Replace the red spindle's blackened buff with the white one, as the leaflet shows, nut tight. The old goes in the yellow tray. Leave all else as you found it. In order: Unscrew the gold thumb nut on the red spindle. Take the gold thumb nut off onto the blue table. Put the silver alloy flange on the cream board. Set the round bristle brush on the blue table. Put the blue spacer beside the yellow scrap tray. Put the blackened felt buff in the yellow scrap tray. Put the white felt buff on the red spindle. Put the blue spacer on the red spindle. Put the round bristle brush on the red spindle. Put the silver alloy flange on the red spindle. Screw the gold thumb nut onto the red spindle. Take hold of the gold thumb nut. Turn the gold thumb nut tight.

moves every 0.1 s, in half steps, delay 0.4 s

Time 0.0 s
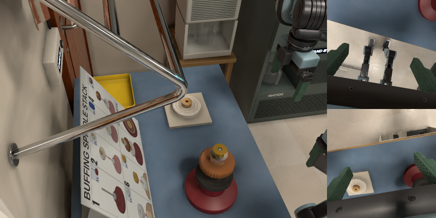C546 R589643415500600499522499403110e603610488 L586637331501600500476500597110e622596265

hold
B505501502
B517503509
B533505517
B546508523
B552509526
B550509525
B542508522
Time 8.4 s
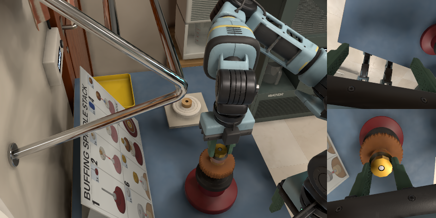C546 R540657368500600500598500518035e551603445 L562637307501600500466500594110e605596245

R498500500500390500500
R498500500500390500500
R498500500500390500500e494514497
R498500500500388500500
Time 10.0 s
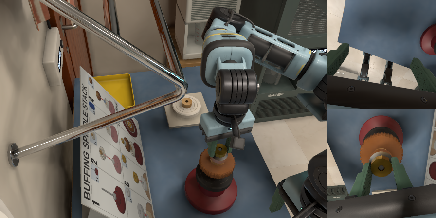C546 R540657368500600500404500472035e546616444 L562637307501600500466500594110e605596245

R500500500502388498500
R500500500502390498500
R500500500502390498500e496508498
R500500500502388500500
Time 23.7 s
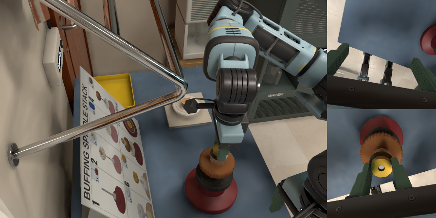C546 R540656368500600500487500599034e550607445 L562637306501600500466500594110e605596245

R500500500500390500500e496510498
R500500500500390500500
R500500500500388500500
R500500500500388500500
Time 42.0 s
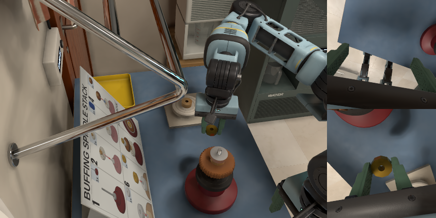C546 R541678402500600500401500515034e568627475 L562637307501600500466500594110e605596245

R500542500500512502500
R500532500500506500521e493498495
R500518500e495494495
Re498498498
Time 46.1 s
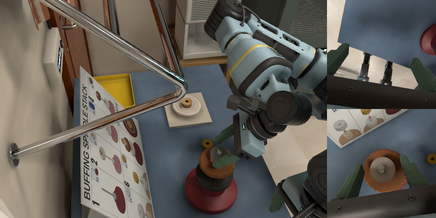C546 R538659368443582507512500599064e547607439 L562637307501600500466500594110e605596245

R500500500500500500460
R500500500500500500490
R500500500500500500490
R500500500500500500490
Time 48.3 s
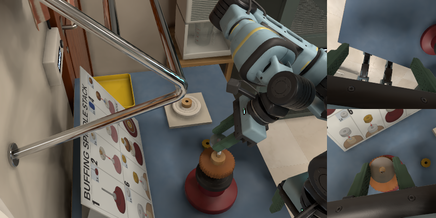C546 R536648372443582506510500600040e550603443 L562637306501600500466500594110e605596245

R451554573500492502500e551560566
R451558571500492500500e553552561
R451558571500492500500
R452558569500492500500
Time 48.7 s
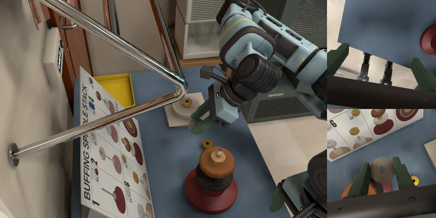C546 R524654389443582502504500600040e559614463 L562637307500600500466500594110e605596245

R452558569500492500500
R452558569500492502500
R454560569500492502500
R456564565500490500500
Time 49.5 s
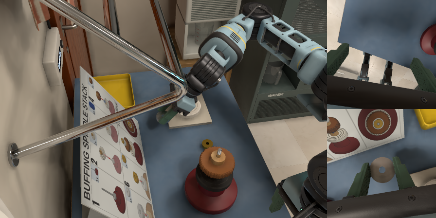C546 R502680419443582495492500600040e580633483 L562637307501600500466500594110e605596245

R500540498
R502530498500500500524
R500516500
R500506500
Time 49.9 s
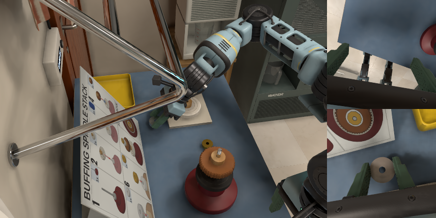C546 R497695426444582492486500599040e582636485 L562637307501600500466500594110e605596245

hold
hold
hold
R500466500500502500500
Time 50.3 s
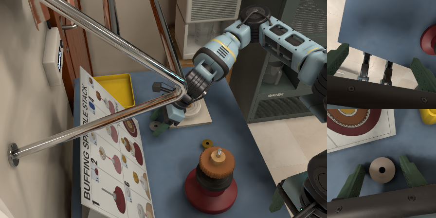C546 R497701426444582492486500599064e581636484 L562637307501600500466500594110e605596245

R502430498500504500492
R509410489500508500500
R517406478500510500500
R527414457500508500500
R539426440500508500500
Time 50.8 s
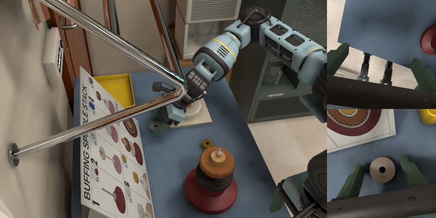C546 R497698426444582492486500599064e582636484 L562638307501600500466500594110e605596245

R546436431500508500500e462472477 Le500500500
R549442425500508500500
R551444423502508500500
R553448424500508500500
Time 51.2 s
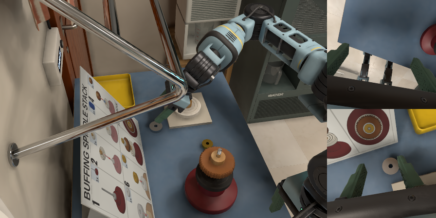C546 R501679421443582495492500600056e581634484 L562637307501600500466500594110e605596245

R551446423500508500500e444448447
R551448423500508500500
R551450423500508500500
R553454422500508498500
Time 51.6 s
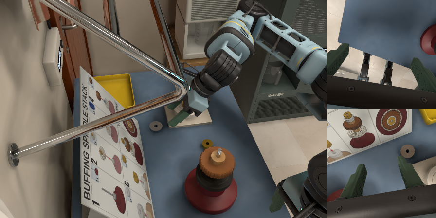C546 R512665405443582499498500600056e572627478 L562637307501600500466500594110e605596245

R556466418500508498500e450438408
R556480416500508500500e457438400
R549492429500508500500
R536498448
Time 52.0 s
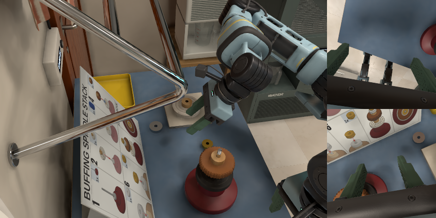C546 R524654389442582502504500600056e560616465 L562637307501600500466500594110e605596245

R519500472498502500500
hold
R500500500
hold
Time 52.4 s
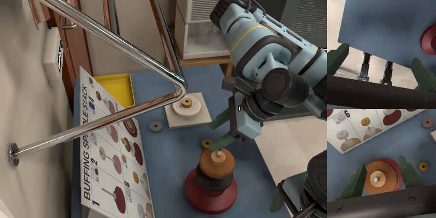C546 R536649372443582507511499599056e551604444 L562638306501600500466500594110e605596245

R498504500
R500522500
R500542500
R500550500
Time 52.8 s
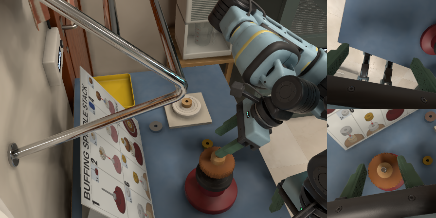C546 R538649368443582507512500599056e549602440 L562637307501600500466500594110e605596245

R500550498
R500542498
R500532500e496506496
R500516500e498502498
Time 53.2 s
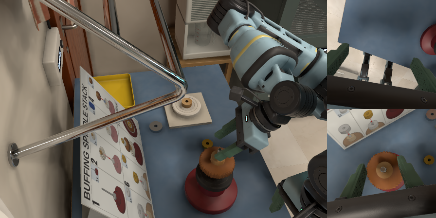C546 R538653368443582506512500599056e548604439 L562637307501600500466500594110e605596245

R502504500e500500500
hold
R500500500500500500460
R498498500500500500460
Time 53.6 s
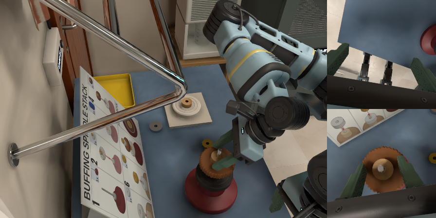C546 R538663368443582507512500599056e546608438 L562637306501600500466500594110e605596245

R500500500500500500460
R500500500500500500464
hold
hold
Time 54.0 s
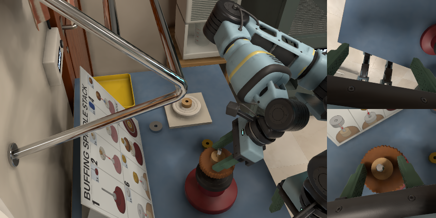C546 R538663368443582506511500599050e546608438 L562637306501600500466500594110e605596245

R500474500
R500448500
R500434500
R500432500
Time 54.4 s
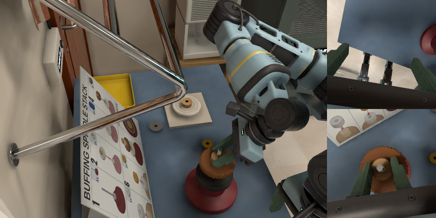C546 R538663368443582506511500599033e546608438 L562637306501600500466500594110e605596245

R500438500
R500452500e514474504
R500472500
hold
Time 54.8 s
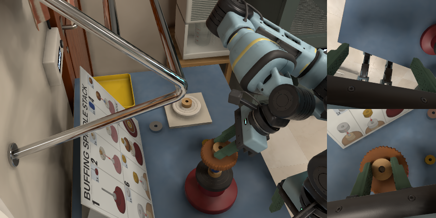C546 R538652368443582506511500599033e548605439 L562637307501600500466500594110e605596245

hold
hold
R464500494500498500500
R429502488500494498500
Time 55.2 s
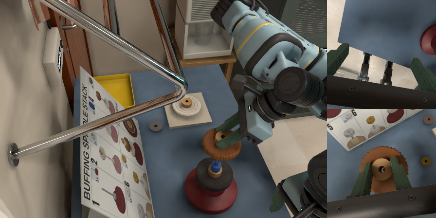C546 R538644368443582506511500599033e550600440 L562637307501600500466500594110e605596245

R406510491500492498500
R399518500500490500500e494530515
R407536521500490502500e502534534
R423554541500490502500
R441566560500490502500
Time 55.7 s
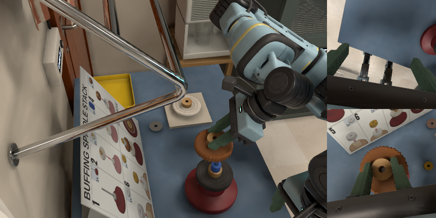C546 R531644367443582506509500600033e549602440 L562637306500600500466500594110e605596245

R458572568500490502500
R481576574500490500500
R501576577500490500500
R517572577500490500500
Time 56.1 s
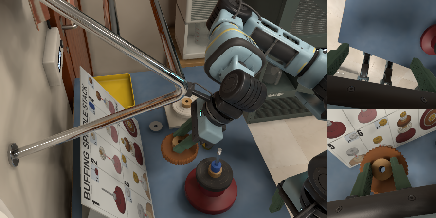C546 R511651370443582502502500600033e549610447 L562637306501600500466500594110e605596245

R528572574500492500500
R529580562500492500500
R523586547500490500500
R513576526500492498500e527520525
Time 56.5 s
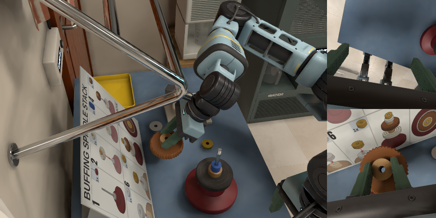C546 R506665384443582498496500600033e556622463 L562638306501600500466500594110e605596245

R505560509500496500500e507508507
R500542500500498500500
R500534500500498500523
R500518500
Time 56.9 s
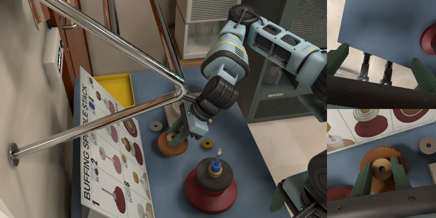C546 R511685399443582493488500599033e569632476 L562637307500600500466500594110e605596245

hold
hold
hold
hold
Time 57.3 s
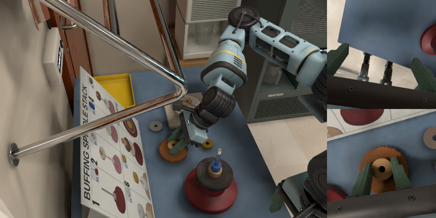C546 R512695400443582492485500599033e569634476 L562637306501600500466500594110e605596245

R500468500500504500500
R500432500500508500490
R505410495500510500500
R512404485500510500500
R522406470500510500500e476462477
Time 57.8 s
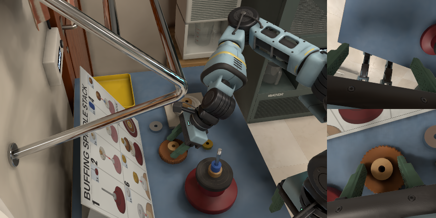C546 R512696400443582492485500599056e569634476 L562637306501600500466500594110e605596245

R531412461500512498500e466454466
R538416452502512498500e457448453
R542422447502510500500e456446445
R545428441500510500500e457442435
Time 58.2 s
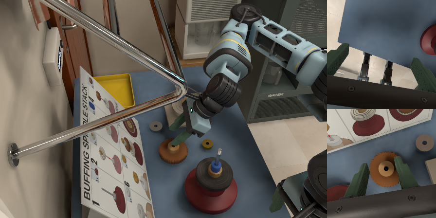C546 R513678399443582495492500600046e569630476 L562637307501600500466500594110e605596245

R550436437500512500500e458438429
R555454430500512500500e457440416
R557472426500510500500e461444407
R550488437500510500500e470456416
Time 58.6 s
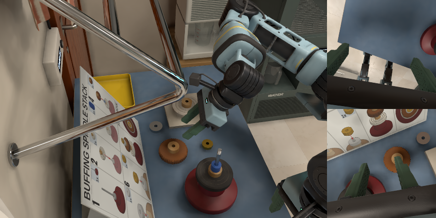C546 R521660389443582500500500600046e560619466 L562638306501600500466500594110e605596245

R538496452
R519500474
R505500493500502500500
R500502500
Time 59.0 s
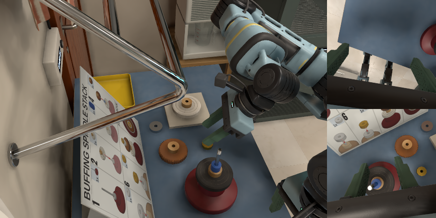C546 R533649375443582505508500600046e552606449 L562637306501600500466500594110e605596245

hold
R500504500
R500524500
R500546500
